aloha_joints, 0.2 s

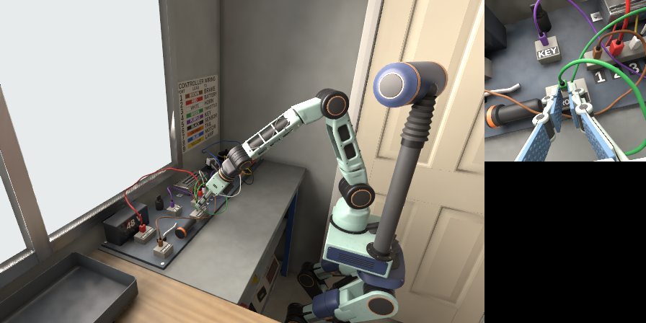R joints -22 19 8 109 -45 27 64, 584 213 79, 58 0 -82, 0 -100 0, 12. Torso joints 231. Base. Camera 87 1017 678, 35 -85 -40, -92 -39 3
[-0.376, 0.332, 0.144, 1.902, -0.781, 0.473, 1.122, 0.09, 0.231, 0.000, 0.000, 0.000]

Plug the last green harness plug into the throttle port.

[-0.357, 0.318, 0.143, 1.920, -0.772, 0.460, 1.102, 0.00, 0.231, 0.000, 0.000, 0.000]
